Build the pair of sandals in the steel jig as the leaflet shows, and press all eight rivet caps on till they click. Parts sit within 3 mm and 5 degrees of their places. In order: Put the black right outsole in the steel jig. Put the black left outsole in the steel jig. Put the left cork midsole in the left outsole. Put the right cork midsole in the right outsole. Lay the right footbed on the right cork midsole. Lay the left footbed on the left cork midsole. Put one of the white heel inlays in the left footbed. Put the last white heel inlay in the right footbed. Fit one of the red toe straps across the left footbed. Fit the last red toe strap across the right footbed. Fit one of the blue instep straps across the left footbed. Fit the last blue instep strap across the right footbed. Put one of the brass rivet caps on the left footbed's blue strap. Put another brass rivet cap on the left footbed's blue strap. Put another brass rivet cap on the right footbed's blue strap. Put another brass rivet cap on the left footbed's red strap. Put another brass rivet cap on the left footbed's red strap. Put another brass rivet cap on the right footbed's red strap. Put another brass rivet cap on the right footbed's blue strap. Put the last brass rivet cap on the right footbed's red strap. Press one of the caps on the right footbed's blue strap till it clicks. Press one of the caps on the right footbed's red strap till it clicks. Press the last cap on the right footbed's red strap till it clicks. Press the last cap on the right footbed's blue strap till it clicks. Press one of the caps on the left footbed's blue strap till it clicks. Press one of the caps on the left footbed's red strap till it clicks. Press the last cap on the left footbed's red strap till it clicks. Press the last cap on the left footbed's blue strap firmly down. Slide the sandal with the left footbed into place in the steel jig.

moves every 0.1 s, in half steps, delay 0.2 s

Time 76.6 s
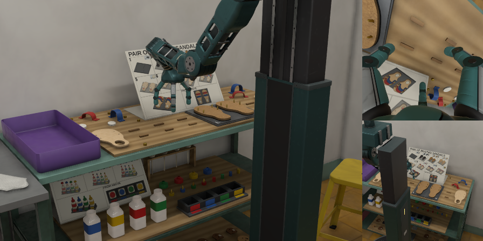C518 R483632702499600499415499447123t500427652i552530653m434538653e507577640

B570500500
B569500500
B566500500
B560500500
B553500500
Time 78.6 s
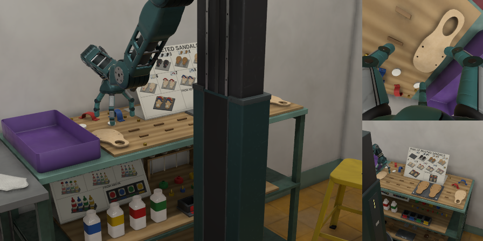C518 R434632668499600499415499447123t500427652i552530653m434538653e459577606

R474526469502508499500
R479522474502506499500
R484516483500504500500
R492508492
hold
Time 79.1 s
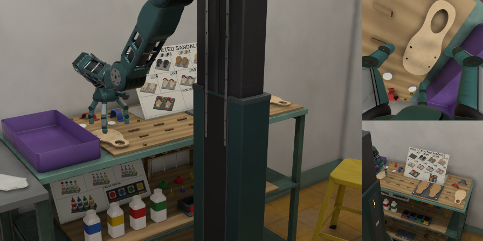C518 R428638662500600500412500452123t500427652i552530653m434538653e456577603

hold
R500500500t500510500i503502500m496503500
hold
Rt500507500m495503500
Rm495503499
hold
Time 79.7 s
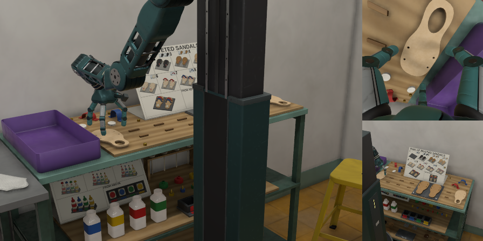C518 R428638662500600500412500453125t500436652i554531653m426543652e456577603

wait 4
R500518500
R500534500
R500540500
R500532500
R500524500
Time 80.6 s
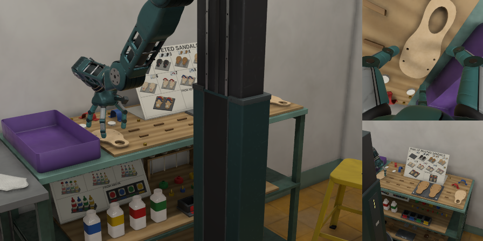C518 R428643662500600500412500453125t500437652i555531653m425543652e455577604

R500514500
R500506500
hold
hold
Ri496498500m507496501
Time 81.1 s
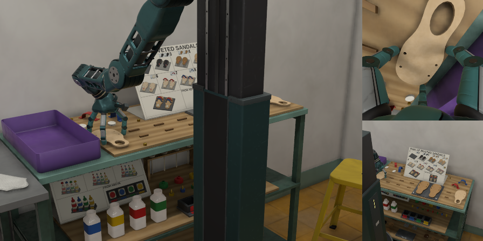C518 R428647662499600500412500453125t500437652i555531653m425543652e455576605

Rt500505500m512493501
Rt500506500i496498500m511494500
Rt500500501i496498500m503498500
Rt500497501i495497500m504498502
Rt500503501i489493500m511493504
Rt500511500i484490499m518489504
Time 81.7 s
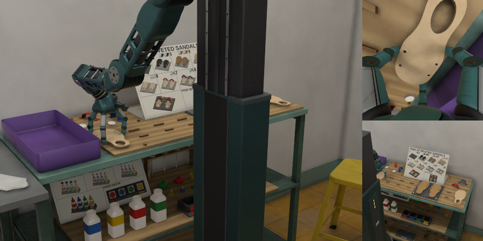C518 R428647662500600500412500453116t500436653i551529652m433539652e455576604

Rt500514500
Ri487491499m514491502
Ri487491499m514490502
Ri487491499m514490502
Ri487490499m513490502
Ri488490499m513489502
R503496501i488490499m513489502
R508478503i488489499m513489502
R515458511i488489499m512488502
R537442526i489489499m512488502
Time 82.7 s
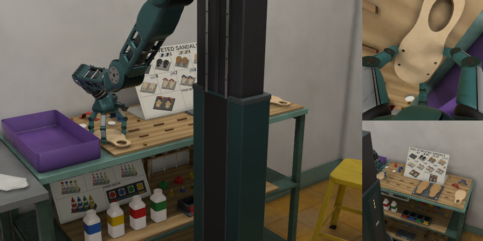C518 R428647662500600500412500453112t500436653i548528653m437537654e456577604

R555438538i489488499m512487502
R556446537i489488499m511487502
R545462531i489487499m511487502
R525480518i490487499m511487502
R509492505i490487499m511486502
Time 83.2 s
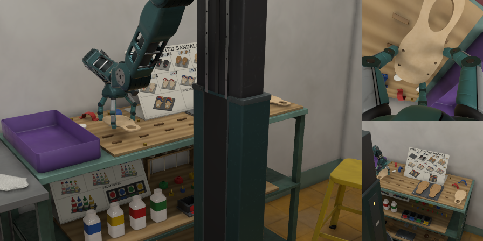C518 R439633669499600500412499453112t500436653i548528653m437537654e461578607

Rt500514500i490487499m510486502
Ri490487499m510486502
R500500500i491487499m510486502
Ri491487499m509486502 B496500500
Ri491487499m509486502 B488500500
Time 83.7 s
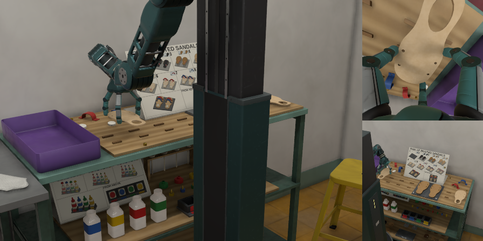C518 R441631671499600500412500453112t500436653i548528653m437537654e462578607

Ri491487499m509486502 B479500500
Ri491487499m509486502 B470500500
Ri492486499m508486502 B462500500
Ri492486499m508486502 B454500500
Ri492486499m508485502 B447500500
